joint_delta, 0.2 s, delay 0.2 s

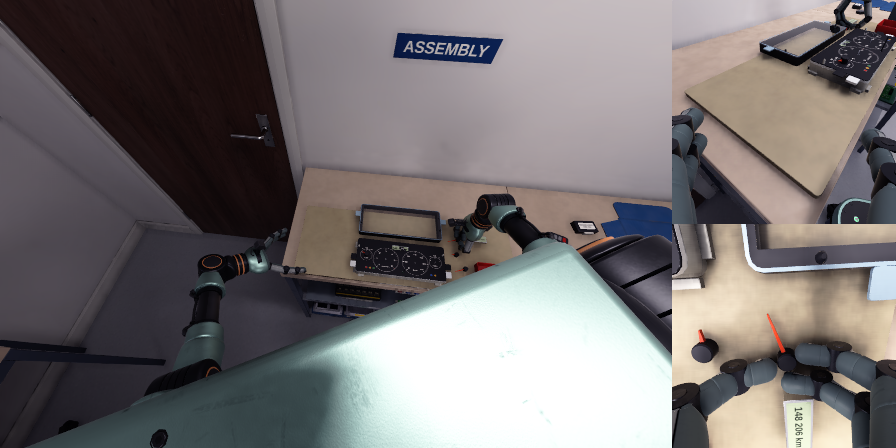R joints -7 43 65 47 -63 9, 343 -572 13, 4 -2 -100, 89 -46 5, 7, tips 0 -14 131, 12 16 132, -12 5 129. L joints 11 -4 57 66 -71 -16, 478 -5 78, 15 -89 -42, -99 -16 0, 126, tips 0 75 145, 12 -74 147, -12 -74 147. Torso joints 933. Base. Head -20 60. Camera 116 -25 828, 47 -17 -87, -34 -94 0

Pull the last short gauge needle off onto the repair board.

R468535557526484533515t500493499i500503499m500514501 Lt500500500 B500500500 E500500
